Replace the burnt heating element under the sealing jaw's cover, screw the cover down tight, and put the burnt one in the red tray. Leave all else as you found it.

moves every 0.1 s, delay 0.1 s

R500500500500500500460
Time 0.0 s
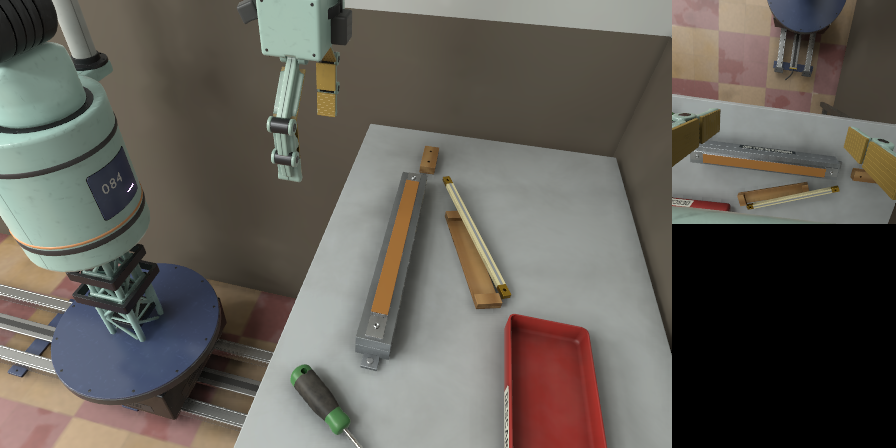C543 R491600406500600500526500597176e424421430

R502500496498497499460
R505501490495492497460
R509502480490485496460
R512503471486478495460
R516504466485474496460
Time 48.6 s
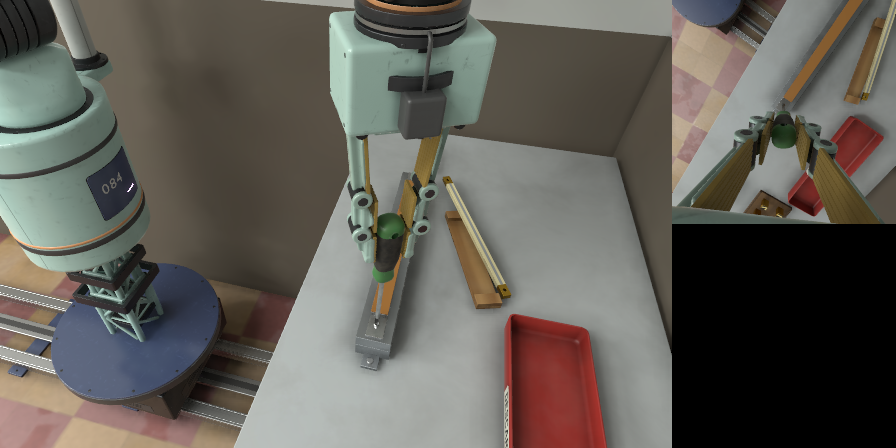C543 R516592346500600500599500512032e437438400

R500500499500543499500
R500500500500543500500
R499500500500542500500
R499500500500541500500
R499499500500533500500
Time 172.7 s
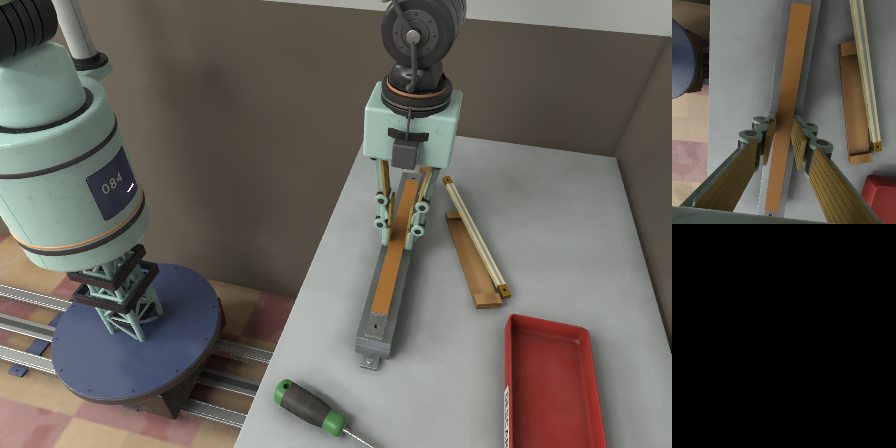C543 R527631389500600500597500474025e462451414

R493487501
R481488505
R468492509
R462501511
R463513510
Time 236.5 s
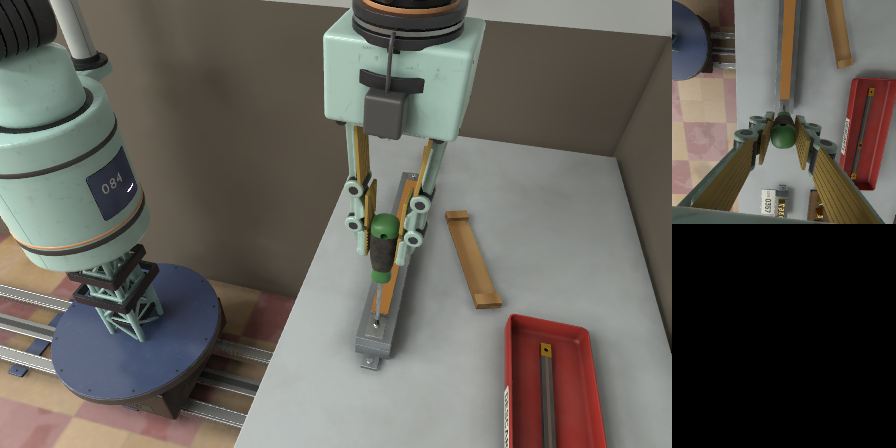C543 R516592347499600500591500460033e438438400

R500502500500541499500
R500502500500541499500
R500502500500541500500
R500502499500541500500
R500502500500541500500
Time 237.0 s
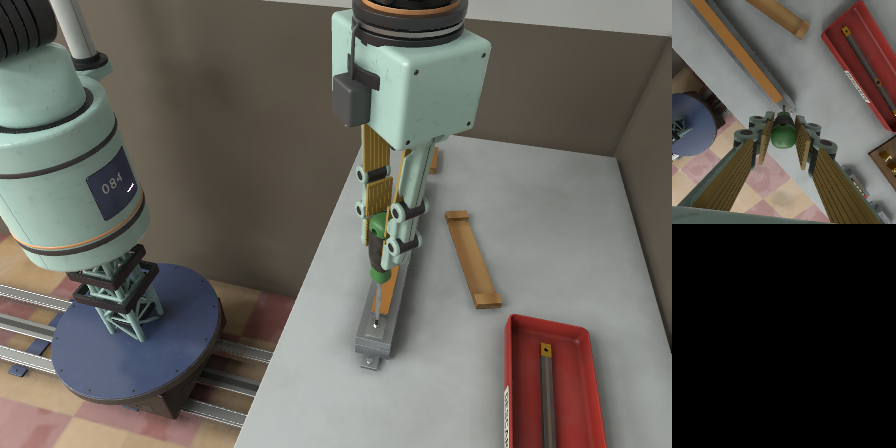C543 R516592346500600500541500409033e437438400

R500502500500541500500
R500502500500541500500
R500502500500535500500
R500502500500527500500
R499502500500517500500
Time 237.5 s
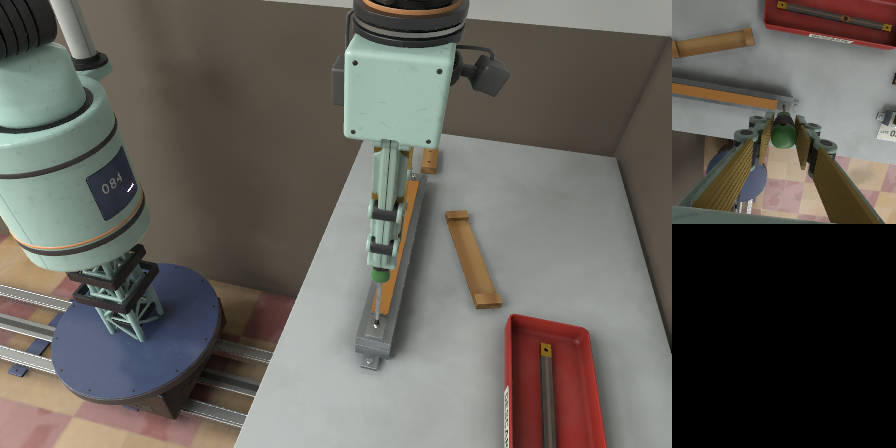C543 R516592346499600500472500404032e438438400

hold
hold
hold
R500500500500494500500
R500498500500485500500
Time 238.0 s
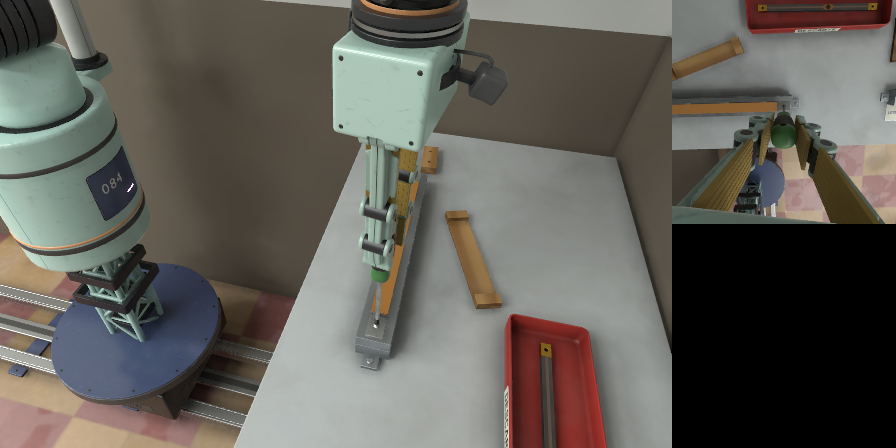C543 R516592346500600500459500409032e437438400

R500498500500473500500
R500498500500464500500
R500499500500459500500
R500500500500457500500
R500500500500458500500
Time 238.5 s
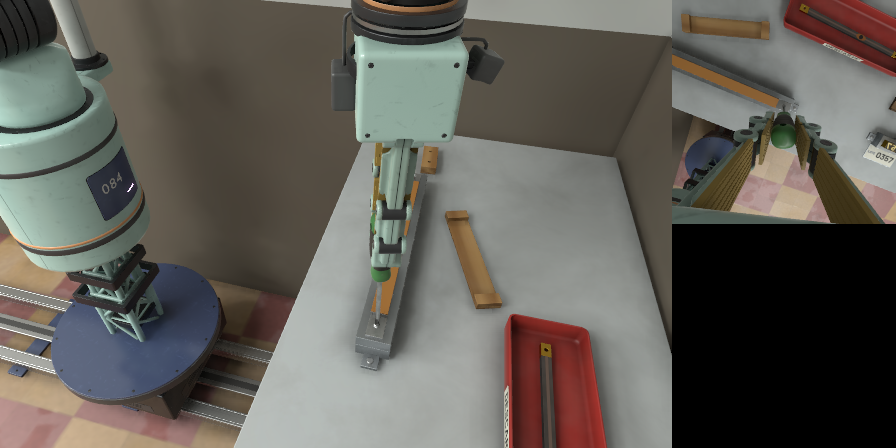C543 R516592346500600500508500400033e437438400

R500500500500458500500
R500500500500458500500
R500500500500457500500
R500500500500457500500
R500500500500457500500
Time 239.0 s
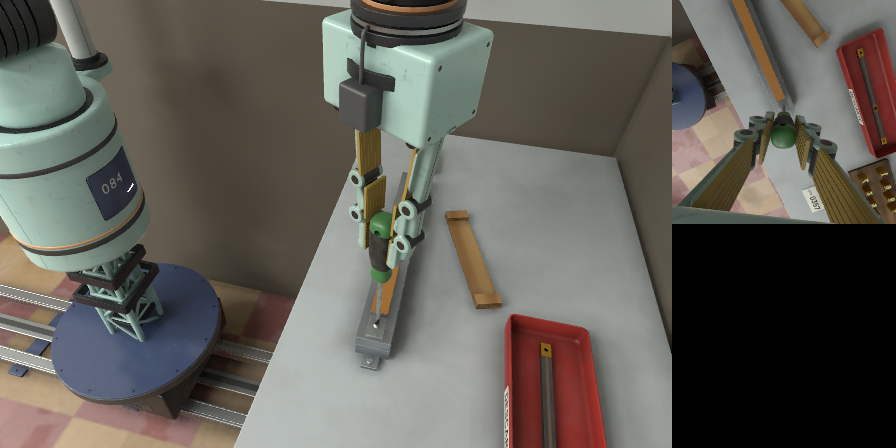C543 R516592346500600500580500441033e437438400

R500500500500458500500
R500500500500458500500
R500500500500458500500
R500500500499457500500
R500500500499457500500
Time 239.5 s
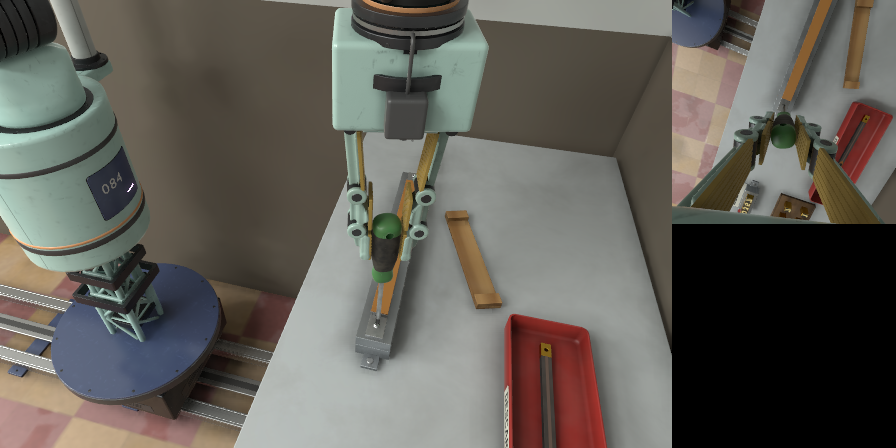C543 R516592346500600500600500505033e437438400

R500499500500457500500
R500500500500458500500
R500500500500458500500
R500500500500458500500
R500500500500457500500
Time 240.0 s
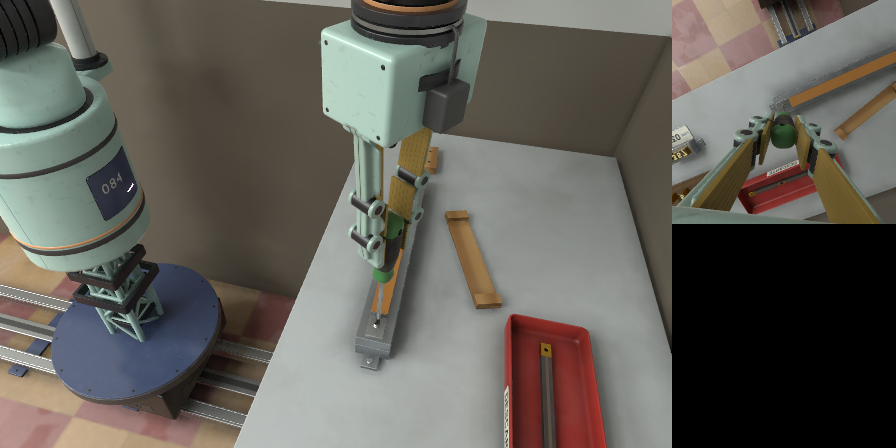C543 R516592346500600500568500574033e437438400

R500500500501458500500
R500500500500457500500
R500500500500458500500
R500500501500458499500
R500500500500457499500
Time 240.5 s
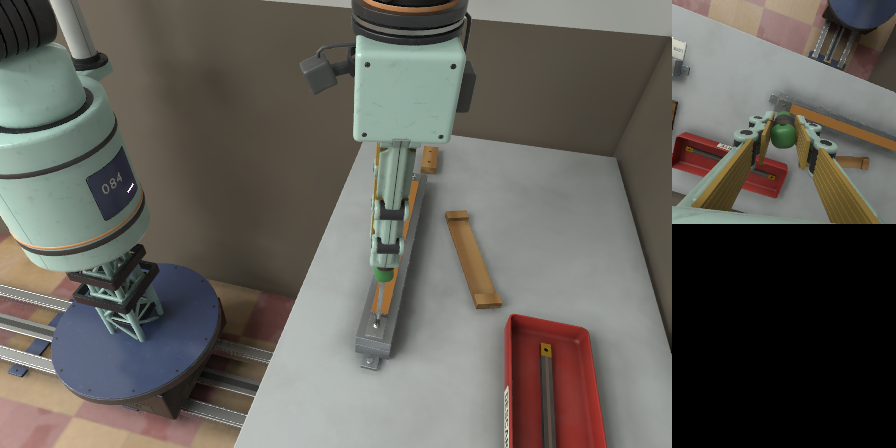C543 R516592346500600500497500600032e437438400

R500500500501457500500
R500500500501457500500
R500500500500458500500
R500500500500458500500
R500500500500459500500
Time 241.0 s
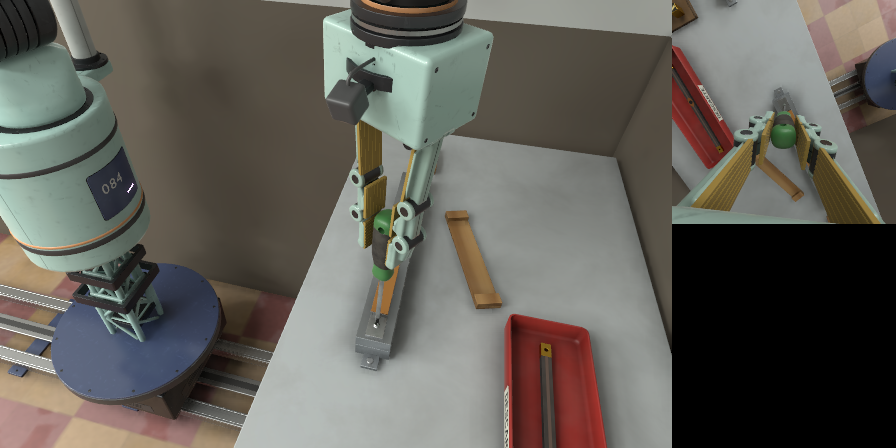C543 R516592346500600500428500569033e437438400

R500500500500466500500
R500500500500476500500
R500501500500492500500
R500503500500506500500
R500503500500522500500
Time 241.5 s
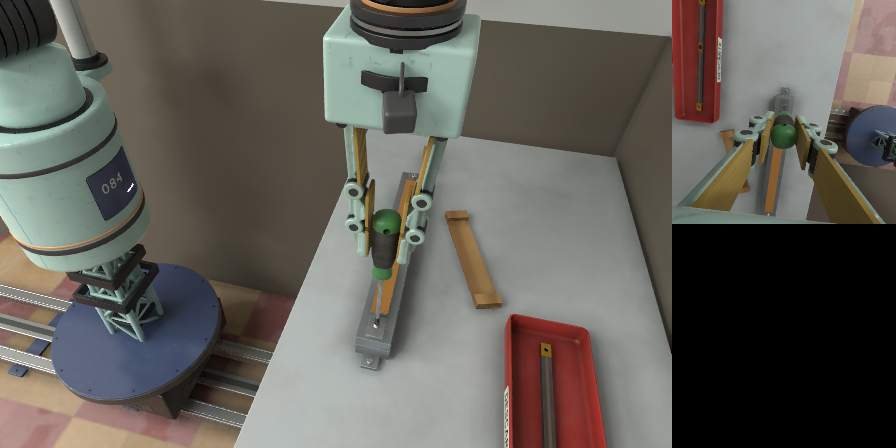C543 R516592346500600500404500527033e437438400

R500502500500533500500
R500502500501540500500
R500502500500541500500
R500502501500541500500
R500502501500541500500
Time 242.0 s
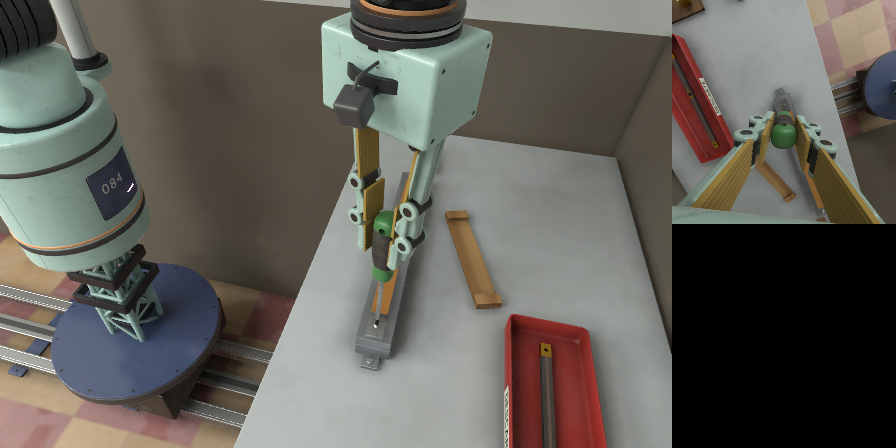C543 R516592346500600500437500578032e437438400

R500502500501541500500
R500502500501541500500
R500502500501541500500
R500502501501541500500
R500502500501541500500
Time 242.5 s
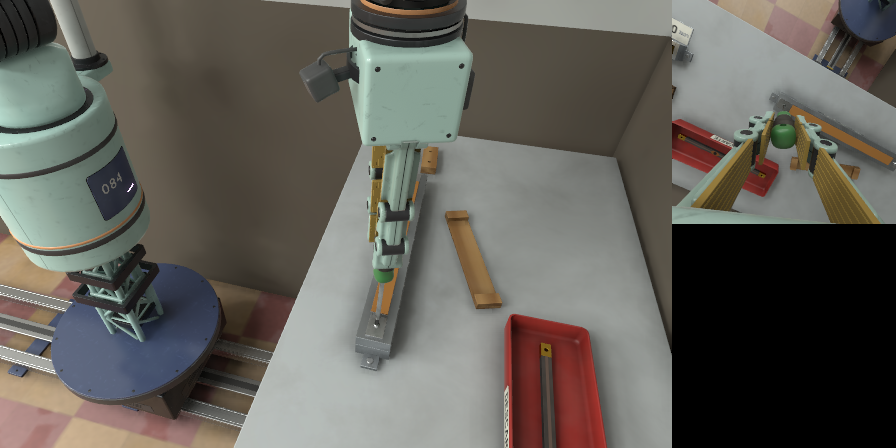C543 R516592346500600499498501600032e437438400

R500502500501541500500
R500502500501541499500
R500502501501541499500
R500502501501541499500
R501502500501541500500
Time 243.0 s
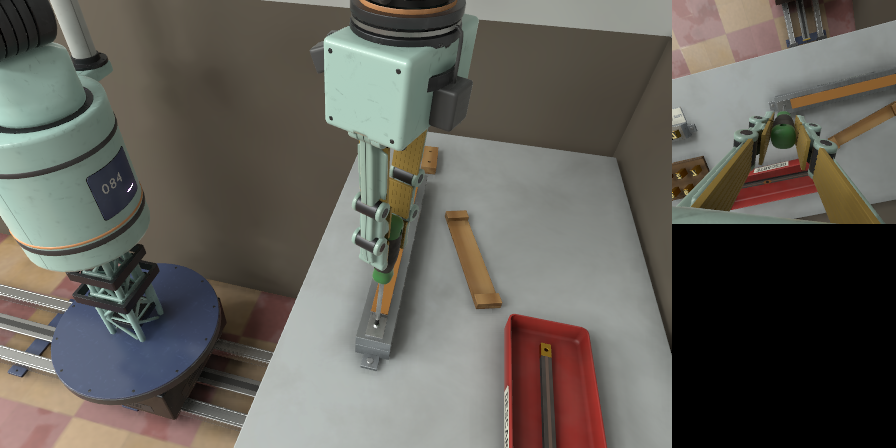C543 R516592346500600499565500576032e437438400

R501502500501541500500
R501502500501541499500
R500502500500541499500
R500502500500541499500
R500502500500541499500
